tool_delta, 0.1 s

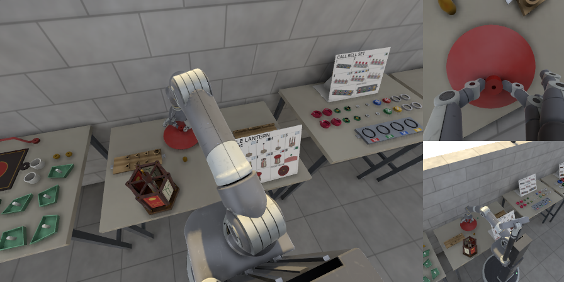R -192 834 704, -5 100 2, -91 -5 41, 32, tips 0 -29 175, 30 103 173, 0 27 178, -30 103 173. Base. Camera 1681, 0 81 58, 100 0 0

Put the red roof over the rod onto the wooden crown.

R504501452500500500485t500514495i500494503m500478492r500496502
